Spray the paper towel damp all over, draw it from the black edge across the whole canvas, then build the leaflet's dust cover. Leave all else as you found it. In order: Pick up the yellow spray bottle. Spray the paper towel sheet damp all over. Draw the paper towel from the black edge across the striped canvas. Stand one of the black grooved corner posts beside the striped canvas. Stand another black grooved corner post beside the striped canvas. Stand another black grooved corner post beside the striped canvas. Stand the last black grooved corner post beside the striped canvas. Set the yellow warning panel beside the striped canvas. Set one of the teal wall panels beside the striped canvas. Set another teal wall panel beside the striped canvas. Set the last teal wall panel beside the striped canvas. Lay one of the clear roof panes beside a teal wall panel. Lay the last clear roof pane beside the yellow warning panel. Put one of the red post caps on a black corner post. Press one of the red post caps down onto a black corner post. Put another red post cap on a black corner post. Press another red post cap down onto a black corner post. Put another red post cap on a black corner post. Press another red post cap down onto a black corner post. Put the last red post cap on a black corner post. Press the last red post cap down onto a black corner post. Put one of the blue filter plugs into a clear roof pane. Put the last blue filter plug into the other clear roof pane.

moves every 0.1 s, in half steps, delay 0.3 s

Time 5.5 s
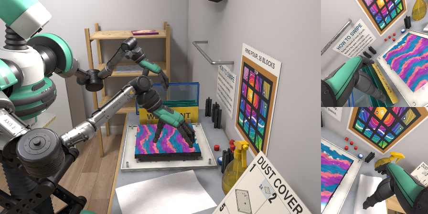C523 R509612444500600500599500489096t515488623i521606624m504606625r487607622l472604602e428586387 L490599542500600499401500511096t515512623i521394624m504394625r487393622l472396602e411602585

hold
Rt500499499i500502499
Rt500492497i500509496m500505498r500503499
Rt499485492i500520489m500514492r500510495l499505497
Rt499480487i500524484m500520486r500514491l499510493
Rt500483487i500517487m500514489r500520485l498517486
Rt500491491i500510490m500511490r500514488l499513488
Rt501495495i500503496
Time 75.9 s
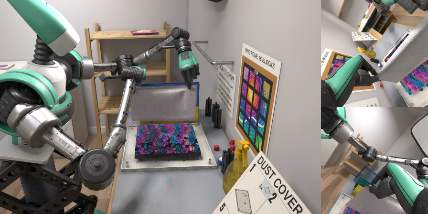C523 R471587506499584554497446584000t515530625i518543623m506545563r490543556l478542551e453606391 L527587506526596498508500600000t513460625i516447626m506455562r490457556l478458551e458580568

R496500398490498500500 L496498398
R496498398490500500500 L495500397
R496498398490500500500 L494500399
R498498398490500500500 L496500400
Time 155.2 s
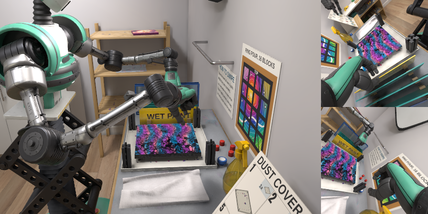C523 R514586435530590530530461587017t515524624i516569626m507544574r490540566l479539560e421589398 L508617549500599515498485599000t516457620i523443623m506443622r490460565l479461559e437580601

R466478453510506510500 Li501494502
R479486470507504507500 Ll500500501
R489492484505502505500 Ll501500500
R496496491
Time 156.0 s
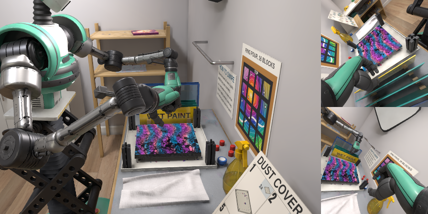C523 R502578420523588541541453578017t515524624i516569626m507544574r490540566l479539560e413589394 L508617549500599515497485599014t515468624i524438626m506438625r490460566l479461559e437580601

L500534498
L500542498
L500538500
L500534500
L500526500
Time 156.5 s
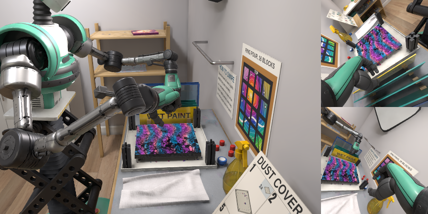C523 R502578420523588541541453578017t515524624i516569626m507544574r490540566l479539560e413588394 L508620549500599515497485599015t515468624i524438626m506438625r490460566l479461559e437581601

L500514500
hold
hold
hold
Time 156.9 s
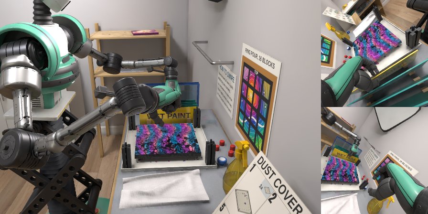C523 R502578420523588541541453578017t515524624i516569626m507544574r490540566l479539560e413588394 L508628549500599515497485599015t515468624i524438626m506438625r490460566l479461559e436583600

hold
hold
L498498500
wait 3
Lt500496501i500506500m500504501
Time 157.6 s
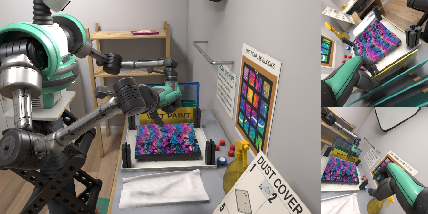C523 R502578420523588541541453578017t515524624i516569626m507544574r490540566l479539560e413588394 L508628549500599515497485599015t515468624i524438626m506438625r490460566l479461559e435584600

hold
Lt500495500i500506500m500505500
Lt500494500i500506500m500506500
Lt500494500i500506500m500505500
Lt500494500m500505500
Lt501489496i498507497m500504497r500500499
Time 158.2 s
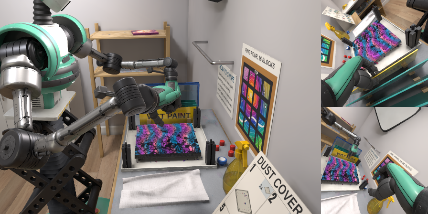C523 R502578420523588541541453578017t515524624i516569626m507544574r490540566l479539560e413588394 L508628549500599515497485599005t515463625i524445626m506443625r490460566l479461559e435584600

Lt504470485i495516493m499513492r500500497l500500498
Lt507455470i493524487m498520486
Lt508453467i493526485m498522486r500500497l501500497
R498498500 Li493528485m498522486r500500497
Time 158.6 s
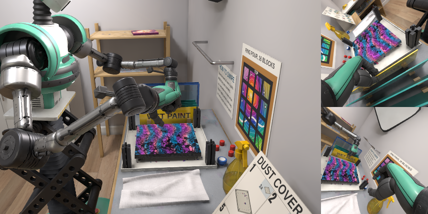C523 R502578420523588541541453578017t515524624i516569626m507544574r490540566l479539560e413588394 L508628549500599515497485599000t515461626i525447626m506447626r490460566l479461559e435584600

Lt508454468l501499498
Lr500500497l500500498
Ll500500498
Li492527484r500499497l500500498
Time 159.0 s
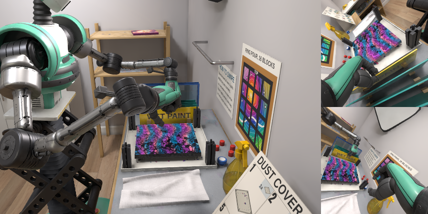C523 R502578420523588541541453578017t515524624i516569626m507544574r490540566l479539560e413588394 L508628549500599515497485599000t515459624i524447626m506447624r490460562l479461556e435584600

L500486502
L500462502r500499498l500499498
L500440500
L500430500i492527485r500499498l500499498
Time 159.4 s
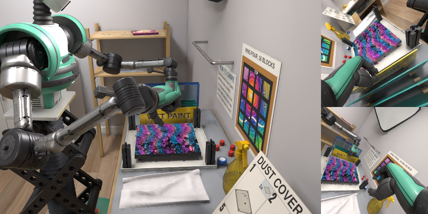C523 R502578420523588541541453578017t515524624i516569626m507544574r490540566l479539560e413588394 L508628549500599515497485599000t515459624i524448626m506448624r490460559l479460554e435583600

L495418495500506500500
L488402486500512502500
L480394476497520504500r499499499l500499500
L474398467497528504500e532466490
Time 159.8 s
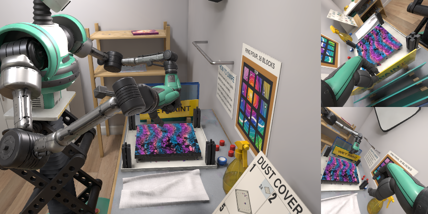C523 R502578420523588541541453578017t515524624i516569626m507544574r490540566l479539560e413588394 L508616549500599515497485599000t515459624i524448626m506448625r490459557l478459551e438580601

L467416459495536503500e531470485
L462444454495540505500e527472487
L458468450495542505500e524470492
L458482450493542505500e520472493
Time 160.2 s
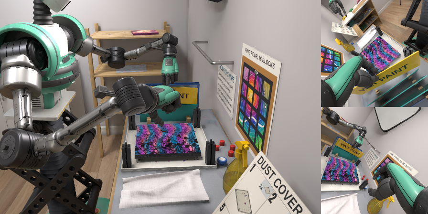C523 R502578420523588541541453578017t515524624i516569626m507544574r490540566l479539560e413588394 L504597545501599514511486598000t514459624i524448626m506447625r490458556l478458551e442575600

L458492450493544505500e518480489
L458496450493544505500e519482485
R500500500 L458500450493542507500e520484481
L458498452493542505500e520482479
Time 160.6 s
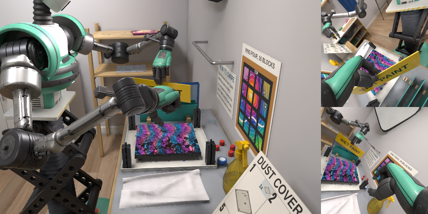C523 R502578420523588541541453578017t515524624i516569626m507544574r490540566l479539560e413588394 L496589535502599510541490591000t514459624i524448626m506447625r489458556l478458551e447569598

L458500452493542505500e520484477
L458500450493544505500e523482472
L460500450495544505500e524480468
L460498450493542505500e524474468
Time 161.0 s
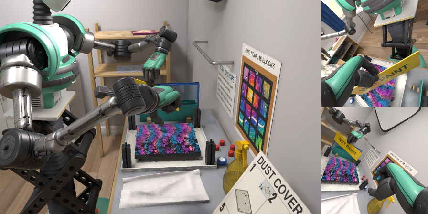C523 R502578420523588541541453578017t515524624i516569626m507544574r490540566l479539560e413588394 L487588524501600505567496574000t514459624i524448626m506447625r489458556l478458551e451565595

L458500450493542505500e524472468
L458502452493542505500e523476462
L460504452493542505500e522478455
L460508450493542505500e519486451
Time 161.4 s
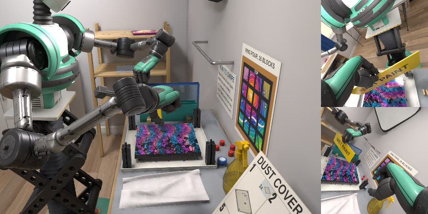C523 R502578420523588541541453578017t515524624i516569626m507544574r490540566l479539560e413588394 L477588512498600500589501545000t514459624i524448626m506447625r489458556l478458551e458559587

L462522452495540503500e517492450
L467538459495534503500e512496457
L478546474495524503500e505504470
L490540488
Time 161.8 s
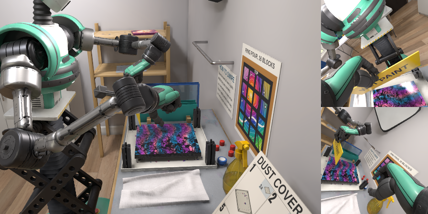C523 R502578420523588541541453578017t515524624i516569626m507544574r490540566l479539560e413588394 L469590503495600497598505519000t514459624i524448626m506447625r489458556l478458551e461556579

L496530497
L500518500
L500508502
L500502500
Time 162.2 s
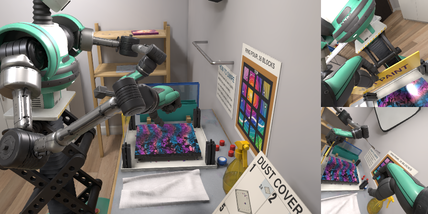C523 R502578420523588541541453578017t515524624i516569626m507544574r490540566l479539560e413588394 L464598497492600496600508501000t514459624i524448626m506447625r489458556l478458551e462557573

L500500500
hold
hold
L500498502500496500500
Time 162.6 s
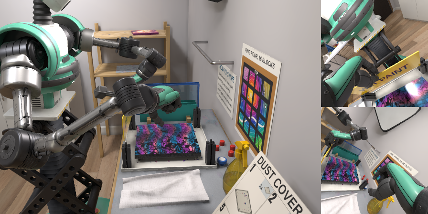C523 R502578420523588541541453578017t515524624i516569626m507544574r490540566l479539560e413588394 L464601497492600495600508501000t514459624i524448626m506447625r489458556l478458551e462558573

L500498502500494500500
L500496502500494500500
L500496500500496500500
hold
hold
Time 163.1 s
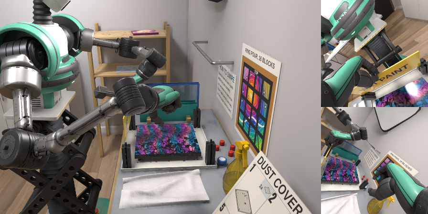C523 R502578420523588541541453578017t515524624i516569626m507544574r490540566l479539560e413588394 L464601497492600495600508504000t514459624i524448626m506447625r489458556l478458551e462558574

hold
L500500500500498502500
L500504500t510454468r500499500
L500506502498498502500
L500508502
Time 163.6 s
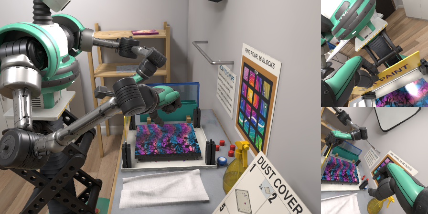C523 R502578420523588541541453578017t515524624i516569626m507544574r490540566l479539560e413588394 L464600497492600495600508505000t514459624i524448626m506447625r489458556l478458551e462558574

L500508502
L500510502
L499508504
L499506504502500500500
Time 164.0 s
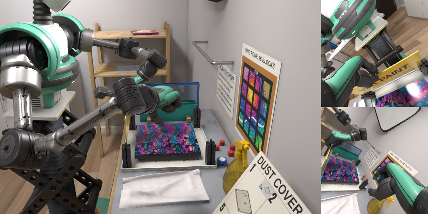C523 R502578420523588541541453578017t515524624i516569626m507544574r490540566l479539560e413588394 L464602497491599494599509507000t515459624i524448626m506447625r490457556l478458551e461560575

L500506502504500501500
L498508498504500501500
L499508496504500501500
L501508496504500499500
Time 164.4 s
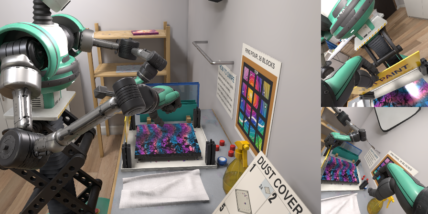C523 R502578420523588541541453578017t515524624i516569626m507544574r490540566l479539560e413588394 L464604498491599495599509507000t515459624i524448626m506447625r490457556l478458551e461560575

L501508496504500499500
L499508496
L498506498
hold
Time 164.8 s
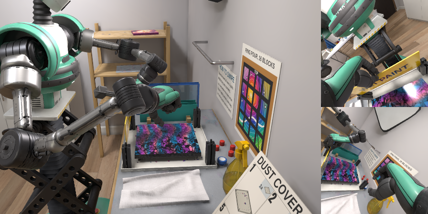C523 R502578420523588541541453578017t515524624i516569626m507544574r490540566l479539560e413588394 L464606497491600498599509507000t515459624i524448626m506447625r490457556l478458551e461561573

L500500500
hold
hold
hold
L500518500
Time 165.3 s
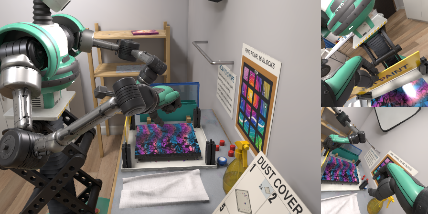C523 R502578420523588541541453578017t515524624i516569626m507544574r490540566l479539560e413588394 L464607497491600499599509507000t515459624i524448626m506447625r490457556l478458551e461561572

L500536500e498510498
L498544500e498512498
L500542500
L500540500
L500536500
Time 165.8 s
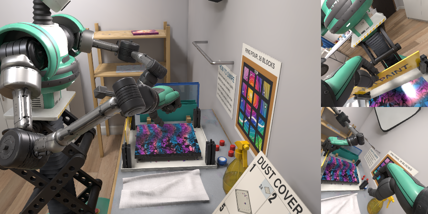C523 R502578420523588541541453578017t515524624i516569626m507544574r490540566l479539560e413588394 L464612497491600499599509507000t515459624i524448626m506447625r490457556l478458551e461562572

L498532500
L498528500
L500526502
L500522502
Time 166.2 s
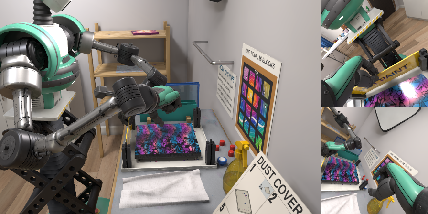C523 R502578420523588541541453578017t515524624i516569626m507544574r490540566l479539560e413589394 L464621496491600498599509507000t515459624i524448626m506447625r490457556l478458551e460566571

hold
hold
L500500500
hold
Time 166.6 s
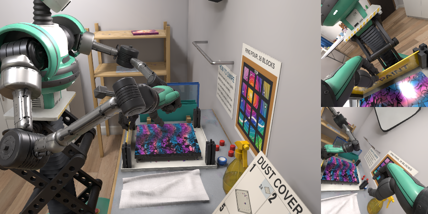C523 R502578420523588541541453578017t515524624i516569626m507544574r490540566l479539560e413589394 L464625497491600498599509507000t515459624i524448626m506447625r490457556l478458551e460568570

Lt507463479i494521489m498517489
Lt502486495i498507497m499506497
Lt500501500i500499500m500499500
Lt500501500i500499500
L500502500t500501500i500498500m500499500
Lt500501500i499498500m500498500
Lt500505499i500494499m500495499r500501501l500501501
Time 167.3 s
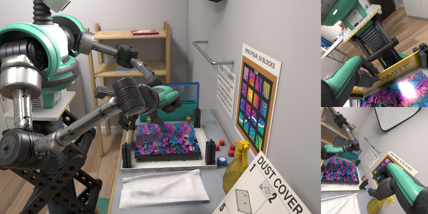C523 R502578420523588541541453578017t515524624i516569626m507544574r490540566l479539560e413589394 L464625497491600498599509507000t514460624i524447626m506446625r490457556l478458551e460568570

Lt501508499i500493499m500492499r500500503l500500503
Lt501506500m500494500r500501504l500501504
Lm500498500r501503505l501502506
Lt500500501m500501501r500503504l501502504
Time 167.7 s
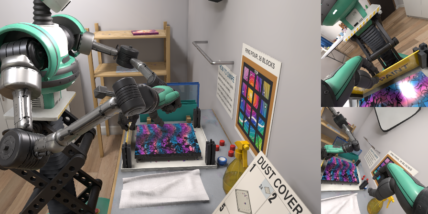C523 R502578420523588541541453578017t515524624i516569626m507544574r490540566l479539560e413589394 L464625497491600498599509507004t514463624i524444626m506443625r490457556l478458551e459568570

Lt500499500r500502504l501500502
Lr500500502l500500502
Lr500500502
hold
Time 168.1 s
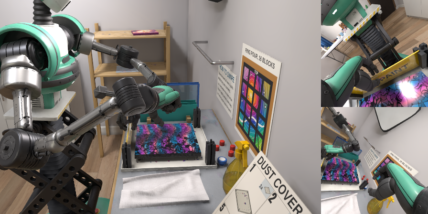C523 R502578420523588541541453578017t515524624i516569626m507544574r490540566l479539560e413589394 L464625496491600498599509507016t515469624i524438625m506438625r490460562l478460557e459568570

L500494500t500501500r500499502l501501501
L500472500
L503450505500496500500e506476513
L517446528502482498500e501470539
L535458551505464497500
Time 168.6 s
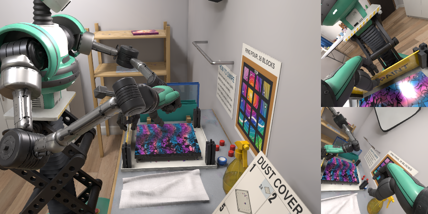C523 R502578420523588541541453578017t515524624i516569626m507544574r490540566l479539560e413589394 L464624496491600498599509507015t515468624i524438625m506439626r490460566l479461560e460568570

L547474568507452495500
L549486574507448495500
L551490577507448493500
L551492575507446493500
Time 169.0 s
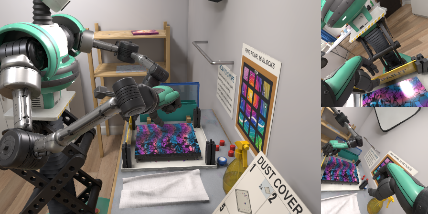C523 R502578420523588541541453578017t515524624i516569626m507544574r490540566l479539560e413588394 L467615502493600499598507520015t515469624i524438625m506439626r490460566l479461560e459563578

L552492573507446493500e470480564
L551492575507448495500
L551490575507448493500
L551492575509448494500
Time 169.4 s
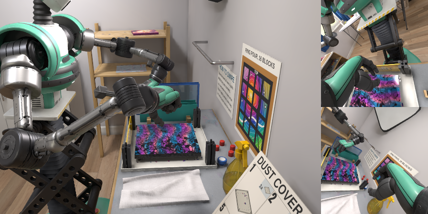C523 R502578420523588541541453578017t515524624i516569626m507544574r490540566l479539560e413588394 L479613517497600502583501556015t515469624i524438625m506439626r490460566l479461560e453561594

L552492573509446494500
L551492575507446493500
L551490575507448493500
L550492572507448493500e474482530
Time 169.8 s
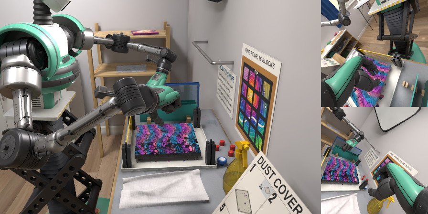C523 R502578420523588541541453578017t515524624i516569626m507544574r490540566l479539560e413588394 L491611535499600508552493585015t515469624i524438625m506439626r490460566l479461560e445557607

L547504568507452493500e477484524
L542518561507458495500
L526530537505474497500
L510534514502490498500
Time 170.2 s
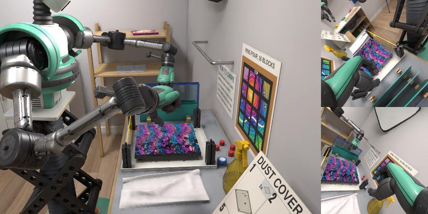C523 R502578420523588541541453578017t515524624i516569626m507544574r490540566l479539560e413589394 L502610550499599513515487598015t515469624i524438625m506439626r490460566l479461560e439554613

L502526502500498498500
L500516500
L500508500
hold
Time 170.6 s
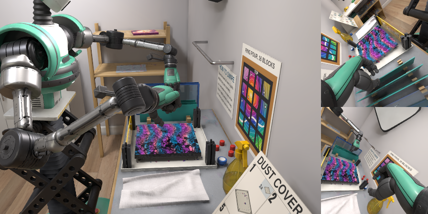C523 R502578420523588541541453578017t515524624i516569626m507544574r490540566l479539560e413588394 L507615556498599515499485599015t515469624i524438625m506439626r490460566l479461560e438555614

hold
hold
L500526498502500500500
L502550498502500498500
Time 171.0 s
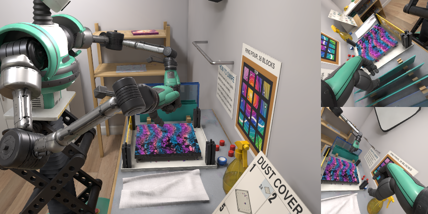C523 R502578420523588541541453578017t515524624i516569626m507544574r490540566l479539560e413588394 L507618556499599515499485599015t515469624i524438625m506439626r490460566l479461560e438556614

L502556500
L502542500
L498524500
hold
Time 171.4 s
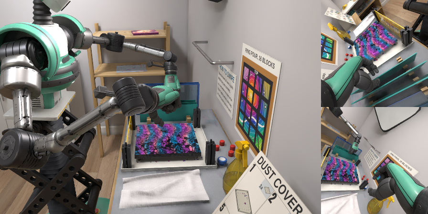C523 R502578420523588541541453578017t515524624i516569626m507544574r490540566l479539560e413588394 L507624556499599516499484599015t515469624i524438625m506439626r490460566l479461560e439558613

hold
hold
Lt500498500i500502500m500504499
Lt500495500i500504500m500506499
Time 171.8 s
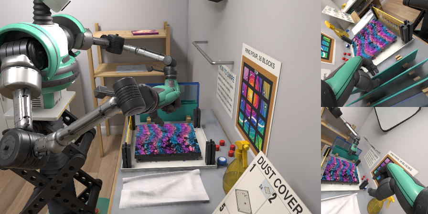C523 R502578420523588541541453578017t515524624i516569626m507544574r490540566l479539560e413588394 L507629556500599516499484599015t515469624i524438625m506439626r490460566l479461560e439560612

Lm500505500
Lt500496500i500504500m500504500
Lt500496500i500504500m500504500
Lt500496500i500504500m500505500
Lt500496500i500505500
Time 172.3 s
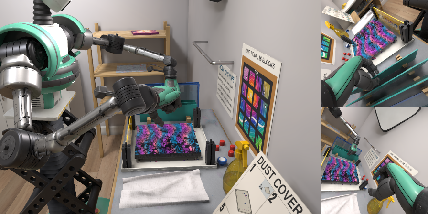C523 R502578420523588541541453578017t515524624i516569626m507544574r490540566l479539560e413588394 L507629556500599516499484599006t515464624i524442625m506444625r490460566l479461560e439560612

Lt500501500i500505500m500499500
Lt501489496i499504498m499505497r500500499l500500499
Lt503470486i496511494m498514492r500500497l500500498
Lt507455472i495519489m498522486l501500497
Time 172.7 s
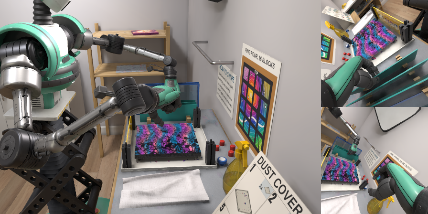C523 R502578420523588541541453578017t515524624i516569626m507544574r490540566l479539560e413588394 L507629556500599516499484599001t515463625i524447626m507447626r490460566l479461560e439560612

Lt508454468i495522487m497524484r500500497
Lt508455469r500500497l501499497
Lr500500497
Lt508456470r500500497l500500498
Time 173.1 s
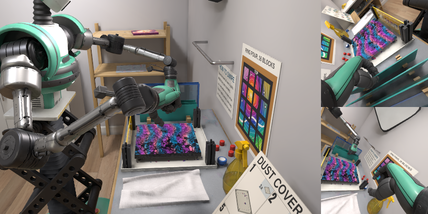C523 R502578420523588541541453578017t515524624i516569626m507544574r490540566l479539560e413588394 L507629556500599516499484599000t515460624i522448625m507448625r490460564l479461558e439560612

Lr500500497l500500498
hold
L500494502r500499497l500499498
L500474502
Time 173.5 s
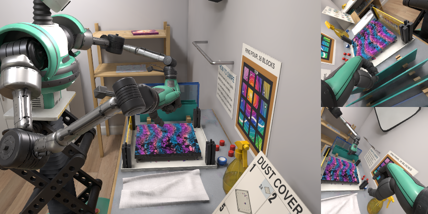C523 R502578420523588541541453578017t515524624i516569626m507544574r490540566l479539560e413588394 L507629556500599516499484599000t515459623i522448624m506448625r490460560l479460555e439560612

L500452500
L500438500i496522488r499499499l500499499e501472508
L499432496e501470508
L493428474492500499500e499476508
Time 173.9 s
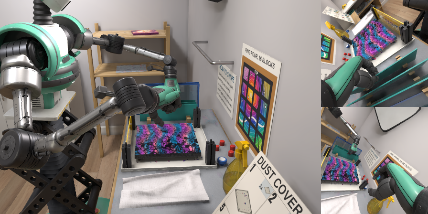C523 R502578420523588541541453578017t515524624i516569626m507544574r490540566l479539560e413588394 L507627556500599516499484599000t515459623i522448624m506448625r490459557l479460553e439559612

L485422448482500497500m497524483r500498499l500499499
L480420433476500496500
L477426427476500496500
L478448433478502496500
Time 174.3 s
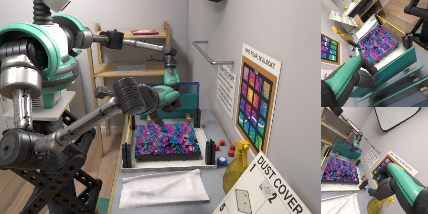C523 R502578420523588541541453578017t515524624i516569626m507544574r490540566l479539560e413589394 L507613554500599514499486599000t515459623i522447625m506448625r490458557l478459552e438554614

L483472446480502496500
L491500470
L496518489t507457471
L498522500
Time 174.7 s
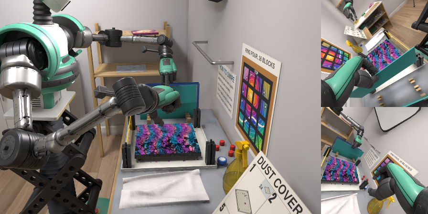C523 R502578420523588541541453578017t515524624i516569626m507544574r490540566l479539560e413588394 L502599540504600498499502600000t515459623i522447625m507448625r490457556l478458551e437553616

L500514500
hold
L500502500
hold
